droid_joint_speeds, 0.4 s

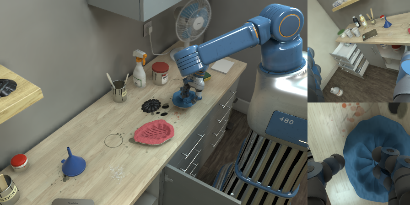R joints 49 93 -64 121 -47 -90 116, 20 -461 58, 35 -10 -93, -46 -88 -8, 38, tips 0 -31 117, 15 27 118, -15 33 118. L joints 3 11 -18 146 91 60 -100, 375 95 491, 51 -83 -23, -82 -39 -42, 115, tips 0 72 116, 15 -71 117, -15 -71 117. Torso joints 363. Camera 1006 -164 912, -67 -34 -66, -46 89 1

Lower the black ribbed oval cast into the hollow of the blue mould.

[-0.38, -0.36, -0.13, -0.01, 0.02, 0.65, 0.85, 0.82, 0.000, 0.008, -0.002, 0.000, 0.000, 0.000, 0.000, -0.008, -0.001, 0.00, 0.00, 0.00, 0.00, 0.00, 0.00, 0.00, 0.00, 0.000, 0.000, 0.000, 0.000, 0.000, 0.000, 0.000, 0.000, 0.000, 0.000]
